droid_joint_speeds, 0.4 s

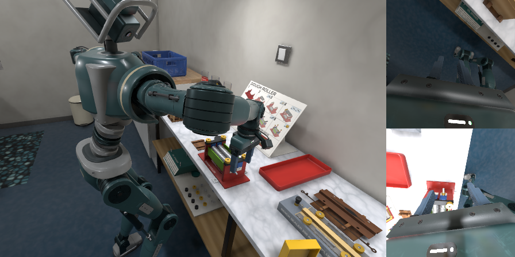R joints 39 109 -54 126 -85 71 108, 273 -441 145, -1 1 -100, -100 -5 1, 77. L joints 92 96 -90 139 -89 91 -130, 272 350 175, 1 0 -100, 13 -99 0, 34. Torso joints 400. Base. Camera -242 -773 597, 57 67 -48, 77 -63 4

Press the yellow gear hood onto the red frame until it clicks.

[0.11, 0.25, -0.44, -0.74, 0.35, -0.19, -0.40, 0.07, 0.00, 0.00, 0.00, 0.00, 0.00, 0.00, 0.00, 0.69, 0.001, 0.000, 0.000, 0.000]
